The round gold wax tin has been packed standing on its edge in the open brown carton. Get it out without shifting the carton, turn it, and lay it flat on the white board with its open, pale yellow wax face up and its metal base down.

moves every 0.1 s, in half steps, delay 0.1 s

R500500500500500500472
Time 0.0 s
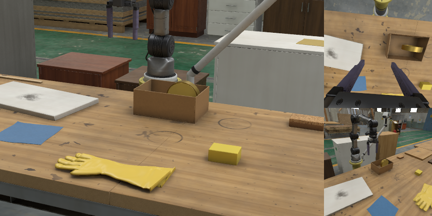C518 R468583701500600500593500462080e495515769

R508502498500494500500
R520504496500484500500
R544510490500468500500
R570516484500448500500
R586522479500434500500
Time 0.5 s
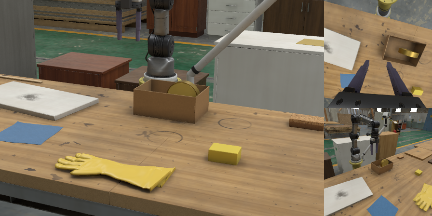C518 R475584699500600500598500480052e496515769

R596526475500426500500
R602532475500422498500
R602536477500420498500
R598542475500420500500
R594550475500422500500
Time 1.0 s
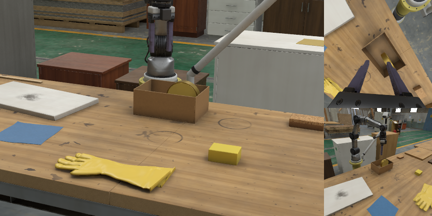C518 R502593693500600500586500551052e501516765

R580556482500428498500
R562562486500434498500
R538554490500450498500
R516538496500468498500
R506520498498484498500
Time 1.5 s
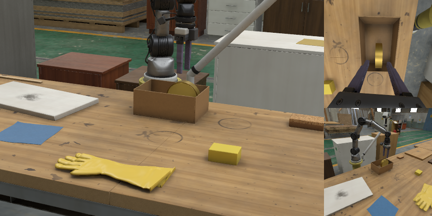C518 R519608689500600501542500591052e507520756

R502508500
R500502500500500500500
R498500500
hold
hold
R500516502
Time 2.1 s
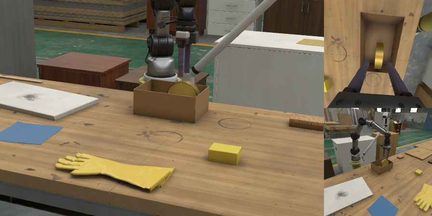C518 R520610688500600500538500593052e507520755

R500536504
R500550502
R500554500
R500544500
R500526500
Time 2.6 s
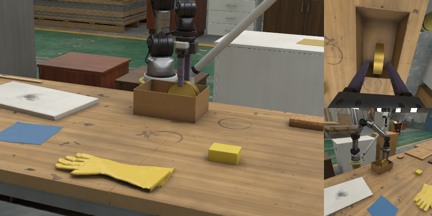C518 R520620689500600500538500593052e508522752

R500512500
hold
hold
R500500500500500500460
R500500500500500500460
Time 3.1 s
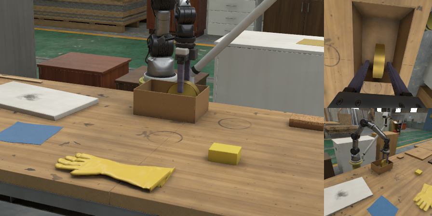C518 R520624689500600500538500593052e508523750

R500500500500500500460
R500500500500500500466
hold
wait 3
R500484500
R500466500
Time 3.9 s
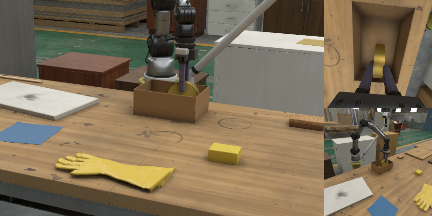C518 R520624689500600500538500593023e508523750

R498436498500498500500
R494412500504494502500
R476404500512486504500
R454414504518478504500
R430436510520474506500
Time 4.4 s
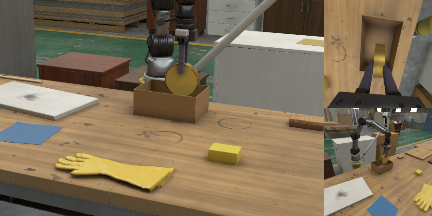C518 R517605689498600505533496594023e507520754

R408458513522474506500
R398476515522474506500
R396488517522472508500
R396496517522472508500
R394502517522472506500
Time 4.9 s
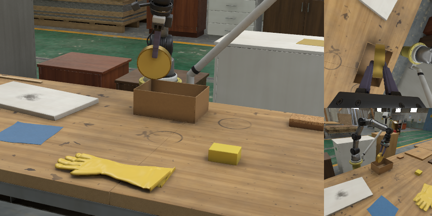C518 R493595693489596524508477597023e501521749

R394506517522472506500
R396508517522472508500
R396512517524472508500
R396516517522474508500
R398520517522474508500
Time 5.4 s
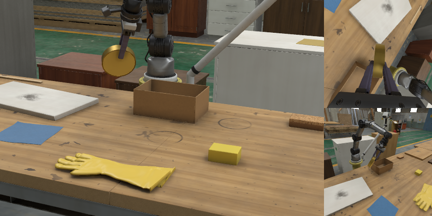C518 R463597698476588540485456589023e493525742

R398522517522472508500
R398524519522472506500
R398526519522472506500
R400530519524472508500
R402534519522472508500
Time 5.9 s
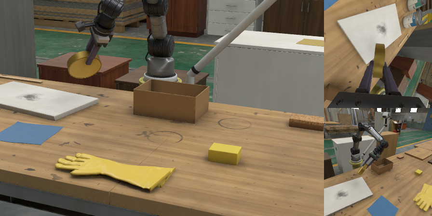C518 R434603703459577549468438571023e484530737

R404538517522472508500
R408542517522472506500
R416550517520474506500
R428552514518478506500
R450552508516482506500
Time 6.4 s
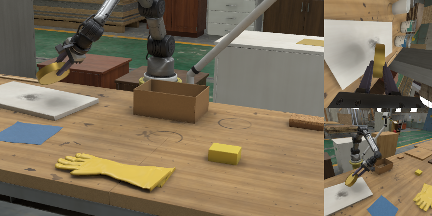C518 R408614708442564551456423546023e474538732

R470548504510486504500
R486536502504492502500
R496522500
R500510500
hold
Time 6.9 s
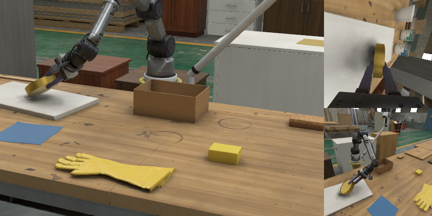C518 R400625710435558550454418535023e469544728

hold
R500498498502500502500
hold
hold
R500498500500500500540
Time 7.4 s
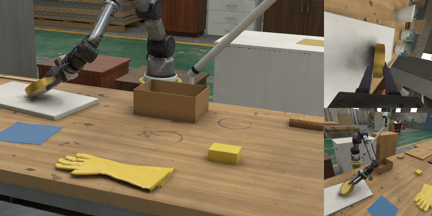C518 R400626709435557550455418535023e469545728

R500498500500500500540
R500500500500500500540
R500500500500500500536
hold
hold
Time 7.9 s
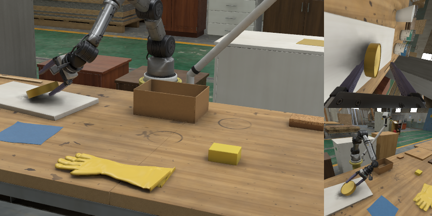C518 R400626709435557550454418535079e469544728

R502502500
R510510494
R518516486
R522516484
R522512484
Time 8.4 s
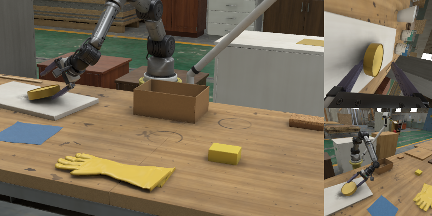C518 R403628707435557550454418535079e470546726

R522506484
R522500482
R528486478
R534468474
R536442474
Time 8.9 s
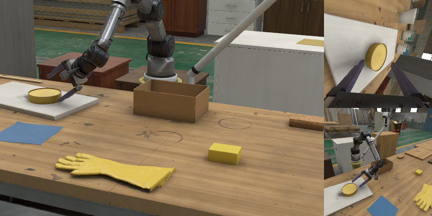C518 R410627702435557550455418535079e473547723

R532420476
R524418482
R514432490
R506460494
R502488498
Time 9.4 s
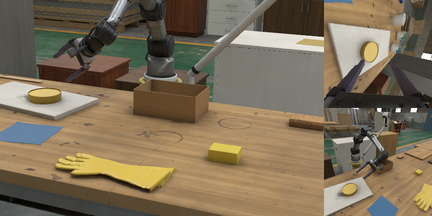C518 R416608697435557549454418535079e480539727

hold
hold
hold
hold
hold
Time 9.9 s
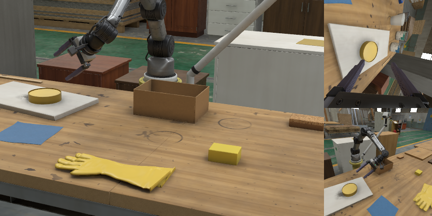C518 R416607697435557550454418535079e480539727

hold
hold
hold
hold
hold
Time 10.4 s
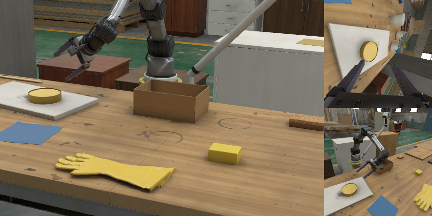C518 R416607697435557550454418535079e480539727

done
